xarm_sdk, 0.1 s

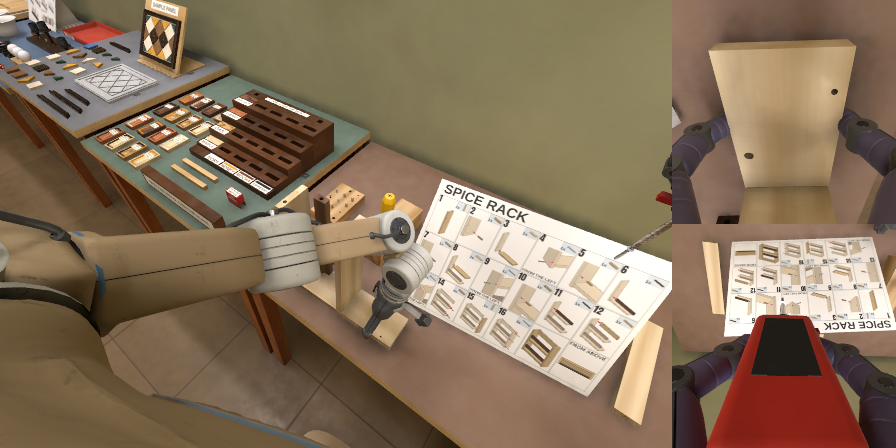R 463 -150 505, 24 1 -97, 10 99 4, 34, tips 0 -26 145, 0 25 146. L 419 131 20, 2 13 -99, -99 11 0, 72, tips 0 45 146, 0 -44 146. Base. Camera 86 41 711, 57 35 -74, 52 -86 0
right.set_servo_cartesian([462.5, -149.6, 505.2, 177.8, 13.8, 174.0])
right.set_gripper_position(232)
right.move_thumb(0.0, -26.2, 144.5)
right.move_index(0.0, 24.8, 145.6)
left.set_servo_cartesian([418.6, 131.3, 20.5, -179.8, 7.8, -96.2])
left.set_gripper_position(487)
left.move_thumb(0.0, 45.2, 145.7)
left.move_index(0.0, -43.6, 146.0)
base.move(0.0, 0.0, 0.0)

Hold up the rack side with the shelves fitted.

right.set_servo_cartesian([461.9, -149.4, 506.4, 177.8, 13.7, 174.0])
right.set_gripper_position(131)
right.move_thumb(0.0, 13.3, 124.4)
right.move_index(0.0, -27.1, 110.7)
left.set_servo_cartesian([416.6, 114.0, 38.3, -179.8, 5.3, -96.2])
left.set_gripper_position(386)
left.move_thumb(0.0, 0.3, 131.4)
left.move_index(0.0, 18.2, 118.0)
